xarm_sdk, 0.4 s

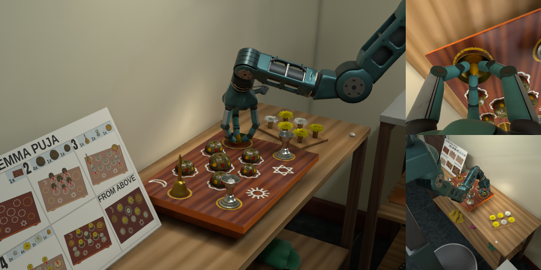R 537 129 85, 0 0 -100, -64 77 0, 19, tips 0 -17 153, 16 9 153, -16 9 153. Base. Camera -166 1531 763, 46 -79 -40, -86 -51 3
arm.set_servo_cartesian([537.1, 129.1, 84.9, 180.0, 0.0, -140.2])
arm.set_gripper_position(110)
arm.move_thumb(0.0, -16.8, 152.9)
arm.move_index(16.0, 9.2, 152.6)
arm.move_middle(-15.9, 9.2, 152.8)
base.move(0.0, 0.0, 0.0)

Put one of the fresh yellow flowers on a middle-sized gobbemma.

arm.set_servo_cartesian([537.2, 129.3, 91.7, 180.0, 0.0, -140.2])
arm.set_gripper_position(144)
arm.move_thumb(0.0, -20.8, 153.0)
arm.move_index(18.4, 10.9, 152.6)
arm.move_middle(-18.3, 10.8, 152.8)
